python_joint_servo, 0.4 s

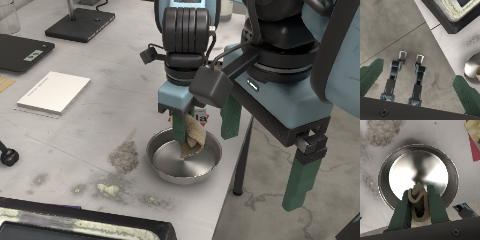R joints 125 68 -95 130 -86 90 114, 390 -295 87, 1 0 -100, -79 -61 0, 23. L joints 144 8 -87 88 116 -97 82, 431 -27 264, 0 0 -100, 0 -100 0, 110. Torso joints 401. Camera 647 211 567, -35 -70 -63, -90 44 1
right.servo_j([2.190, 1.187, -1.656, 2.263, -1.505, 1.575, 1.989])
right.gripper.move(0.023)
left.servo_j([2.508, 0.144, -1.527, 1.538, 2.028, -1.689, 1.433])
left.gripper.move(0.110)
torso.move(0.401)

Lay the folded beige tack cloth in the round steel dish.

right.servo_j([2.193, 1.202, -1.716, 2.277, -1.542, 1.531, 1.985])
left.servo_j([2.509, 0.143, -1.526, 1.536, 2.028, -1.690, 1.433])
